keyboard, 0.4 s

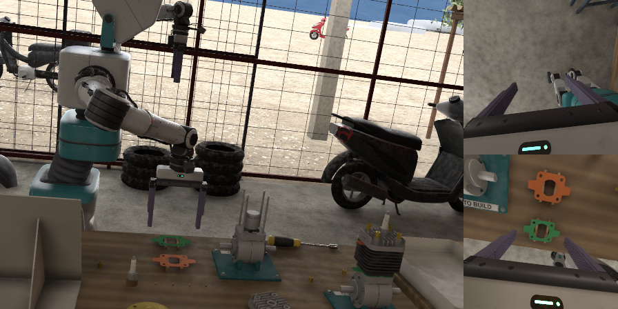R -90 570 1384, 0 100 0, -98 0 -19, 128. L -194 221 2021, 0 100 0, 18 0 -98, 128. Base. Camera 638, 3 24 97, 99 -14 0

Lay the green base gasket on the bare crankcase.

R> a2 f20 s4 e1
